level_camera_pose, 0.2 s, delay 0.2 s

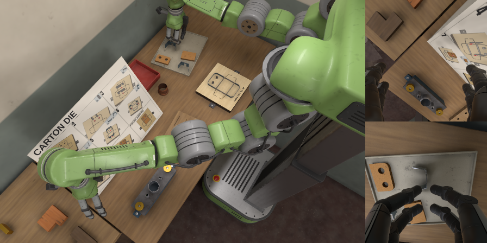R -27 913 851, 1 100 -1, 41 0 91, 13, tips 18 -14 146, 18 15 146, -18 14 146, -18 -14 146. L -264 815 159, 0 100 0, -18 0 98, 126, tips 18 74 147, 18 -74 147, -18 -74 147, -18 74 147. Base. Camera 979, 0 90 43, 100 0 0
R493728463501600499541500591013t500500500i500500500m500500500r500500500 L434704290500600500482500598126t500500500i500500500m500500500r500500500 B500500500

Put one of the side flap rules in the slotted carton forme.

R492732464500600500539500592013
